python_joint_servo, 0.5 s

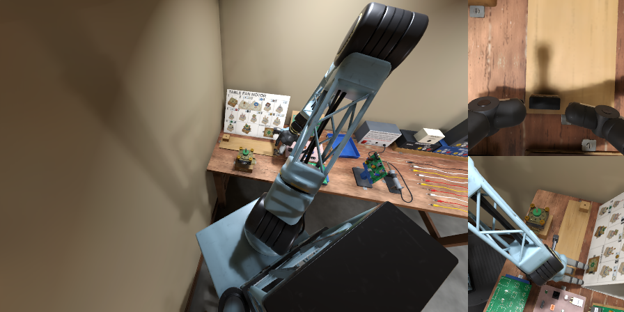R joints 65 36 12 119 24 33 -34, 442 -387 57, 22 26 -94, 74 -67 -1, 37, tips 0 -31 158, 30 125 157, 0 29 161, -30 121 160. Torso joints 471. Base. Camera 5 167 835, 53 -29 -80, -49 -87 0
arm.servo_j([1.133, 0.623, 0.206, 2.085, 0.414, 0.571, -0.591])
arm.gripper.move(0.037)
arm.move_thumb(0.000, -0.031, 0.158)
arm.move_index(0.030, 0.125, 0.157)
arm.move_middle(0.000, 0.029, 0.161)
arm.move_ring(-0.030, 0.121, 0.160)
torso.move(0.471)
base.move(0.000, 0.000, 0.000)

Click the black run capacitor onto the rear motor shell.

arm.servo_j([1.136, 0.655, 0.211, 2.085, 0.418, 0.537, -0.606])
arm.move_index(0.030, 0.126, 0.156)
arm.move_middle(0.000, 0.029, 0.160)
arm.move_ring(-0.030, 0.125, 0.156)
